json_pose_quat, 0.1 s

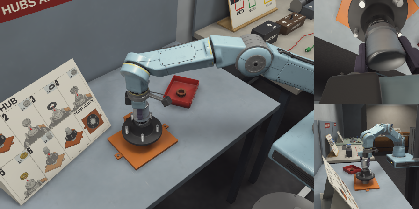R 503 539 1028, -1 0 -100, 74 -67 0, 52. Base. Camera -83 948 1755, 56 -46 -69, -64 -77 0
{"arm": {"position": [0.503, 0.539, 1.028], "rotation": [0.000, 0.913, 0.407, -0.005], "gripper": 0.052}, "base": [0.000, 0.000, 0.000]}

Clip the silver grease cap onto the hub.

{"arm": {"position": [0.503, 0.539, 1.015], "rotation": [0.001, 0.913, 0.407, -0.005], "gripper": 0.043}}
